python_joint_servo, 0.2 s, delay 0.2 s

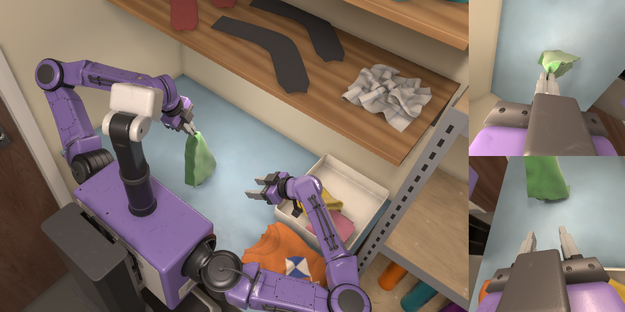R joints 99 72 83 126 -30 -63 -42, 395 -99 161, -7 78 -62, 99 13 5, 48. L joints 154 59 68 134 -34 -96 22, 363 150 276, 36 -11 -92, -92 -21 -34, 4. Torso joints 642. Base. Camera -241 -493 1189, 51 39 -76, 64 -77 4
right.servo_j([1.730, 1.254, 1.443, 2.192, -0.516, -1.102, -0.737])
right.gripper.move(0.048)
left.servo_j([2.680, 1.026, 1.184, 2.346, -0.587, -1.678, 0.378])
left.gripper.move(0.004)
torso.move(0.642)
base.move(0.000, 0.000, 0.000)

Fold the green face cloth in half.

right.servo_j([1.675, 1.321, 1.447, 2.224, -0.401, -1.074, -0.842])
left.servo_j([2.667, 0.963, 1.350, 2.273, -0.432, -1.784, 0.312])
left.gripper.move(0.006)
